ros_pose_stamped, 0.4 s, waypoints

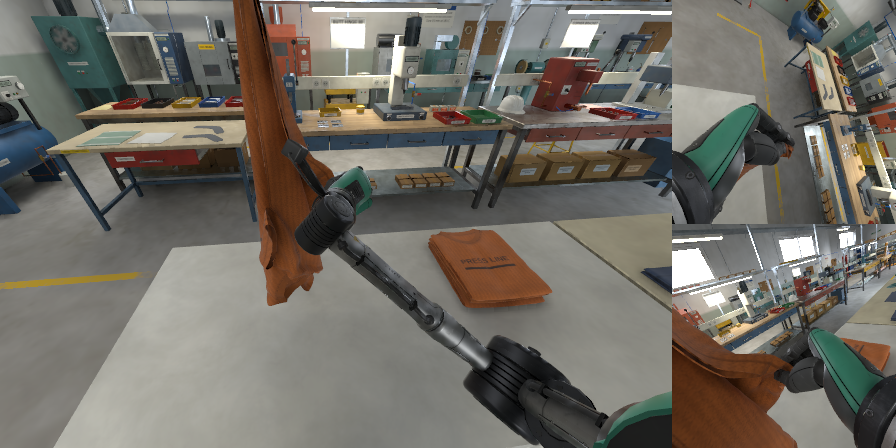R 563 -110 457, 86 18 -48, 33 -91 26, 0, tips 15 38 124, 22 51 126, 3 49 125, -13 47 121, -27 49 109. L 598 22 814, 88 -37 -30, -22 -87 44, 0, tips 8 -48 122, 22 -49 125, 4 -53 128, -13 -47 122, -28 -49 110. Base. Head -11 36. Camera 87 -17 712, 79 -16 -59, -20 -98 0
right_pose: {position: {x: 0.5634, y: -0.1105, z: 0.4567}, orientation: {x: 0.833, y: 0.212, z: 0.510, w: 0.024}}
right_gripper: {position: 0.0000}
right_thumb: {thumb_x: 0.0154, thumb_y: 0.0378, thumb_z: 0.1244}
right_index: {index_x: 0.0217, index_y: 0.0507, index_z: 0.1258}
right_middle: {middle_x: 0.0031, middle_y: 0.0487, middle_z: 0.1255}
right_ring: {ring_x: -0.0127, ring_y: 0.0469, ring_z: 0.1212}
right_little: {little_x: -0.0273, little_y: 0.0492, little_z: 0.1092}
left_pose: {position: {x: 0.5984, y: 0.0220, z: 0.8137}, orientation: {x: 0.806, y: 0.030, z: 0.535, w: 0.251}}
left_gripper: {position: 0.0000}
left_thumb: {thumb_x: 0.0084, thumb_y: -0.0478, thumb_z: 0.1216}
left_index: {index_x: 0.0225, index_y: -0.0490, index_z: 0.1253}
left_middle: {middle_x: 0.0039, middle_y: -0.0526, middle_z: 0.1278}
left_ring: {ring_x: -0.0128, ring_y: -0.0467, ring_z: 0.1219}
left_little: {little_x: -0.0280, little_y: -0.0494, little_z: 0.1096}
base: {forward: 0.0000, left: 0.0000, turn_left: 0.000}
head: {pan: -0.199, tilt: 0.630}

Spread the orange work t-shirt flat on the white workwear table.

right_pose: {position: {x: 0.5617, y: -0.1338, z: 0.4801}, orientation: {x: 0.827, y: 0.282, z: 0.483, w: 0.058}}
right_thumb: {thumb_x: 0.0218, thumb_y: 0.0818, thumb_z: 0.0971}
right_index: {index_x: 0.0178, index_y: 0.0243, index_z: 0.1121}
right_middle: {middle_x: 0.0056, middle_y: 0.0351, middle_z: 0.1176}
right_ring: {ring_x: -0.0127, ring_y: 0.0472, ring_z: 0.1216}
right_little: {little_x: -0.0273, little_y: 0.0499, little_z: 0.1092}
left_pose: {position: {x: 0.5950, y: 0.0373, z: 0.8102}, orientation: {x: 0.821, y: -0.048, z: 0.549, w: 0.150}}
left_gripper: {position: 0.0004}
left_thumb: {thumb_x: 0.0212, thumb_y: -0.0839, thumb_z: 0.0977}
left_index: {index_x: 0.0170, index_y: -0.0231, index_z: 0.1106}
left_middle: {middle_x: 0.0052, middle_y: -0.0341, middle_z: 0.1174}
left_ring: {ring_x: -0.0128, ring_y: -0.0466, ring_z: 0.1219}
